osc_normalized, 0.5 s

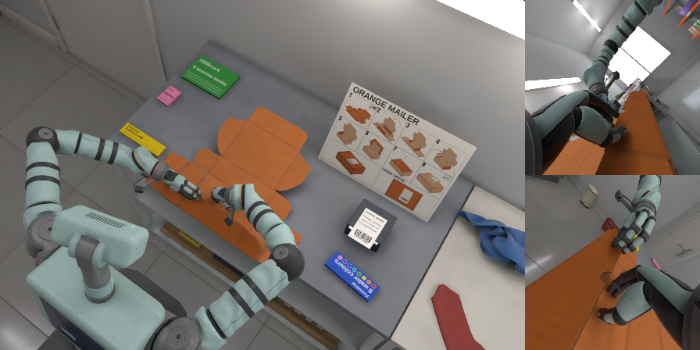R 530 4 835, 6 0 -100, 9 100 1, 29, tips 12 19 104, 18 61 105, 4 61 105. L 481 85 874, 10 -64 -76, -13 75 -65, 20, tips 17 -28 103, 18 -60 106, 4 -61 105. Base. Camera 16 -489 2300, 40 27 -87, 57 -82 1

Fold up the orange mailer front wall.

[0.001, -0.001, -0.005, 0.000, 0.000, 0.000, 0.23, 0.007, -0.004, -0.003, 0.006, -0.005, 0.002, 0.000, 0.000, 0.000, -0.079, -0.011, 0.063, -0.085, -0.019, 0.048, 0.10, -0.028, 0.055, -0.001, 0.000, 0.000, 0.000, 0.000, 0.000, 0.000, 0.000, 0.000, 0.000]
